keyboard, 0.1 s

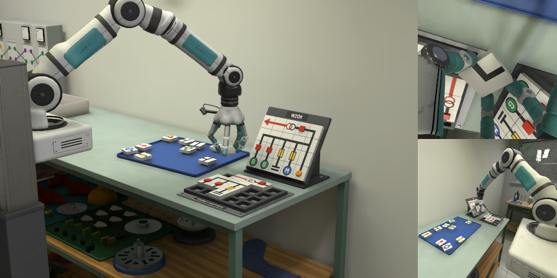R 62 608 2051, -2 100 2, 98 2 18, 50, tips 0 -33 147, 119 -38 123, 19 27 147, -19 26 147, -115 -38 127. Base. Camera 1574, 0 27 96, 100 1 0

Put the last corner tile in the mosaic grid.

> d14 s19 i1 q4 x15
